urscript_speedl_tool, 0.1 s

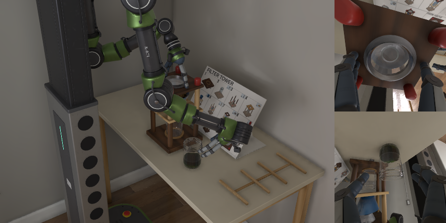R 170 1044 1443, -62 71 34, -48 0 -88, 95, tips 0 -57 145, 12 56 147, -12 56 147. L 33 855 1692, -2 100 -3, 66 -1 -75, 126, tips 0 77 145, 12 -77 146, -12 -76 147. Base. Camera 1170, 0 52 86, 100 0 0

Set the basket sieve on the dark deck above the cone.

speedl(in_tool([-0.001, -0.001, 0.026, 0.00, 0.00, 0.00]), a=5) # right
rq_move(61) # right
set_thumb([0.000, 0.000, 0.000]) # right
set_index([0.000, 0.000, 0.000]) # right
set_middle([0.000, 0.000, 0.000]) # right
speedl(in_tool([-0.004, 0.002, -0.021, 0.00, 0.00, 0.00]), a=5) # left
rq_move(0) # left
set_thumb([0.000, 0.000, 0.000]) # left
set_index([0.000, 0.000, 0.000]) # left
set_middle([0.000, 0.000, 0.000]) # left
set_base([0.000, 0.000, 0.00])
